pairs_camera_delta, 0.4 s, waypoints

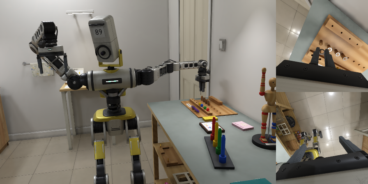R -426 -109 1179, 5 97 24, -99 8 -11, 110. L 507 -15 1843, 5 97 25, 45 20 -87, 18. Base. Camera 559, -5 -97 -24

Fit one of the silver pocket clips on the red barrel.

R: position x=+0 y=+0 z=+0 | L: position x=-12 y=-19 z=-87 rotation rx=-0.3 ry=-0.5 rz=-0.1 grip=-18 | base forward=+0 left=+0 turn_left=+0.0
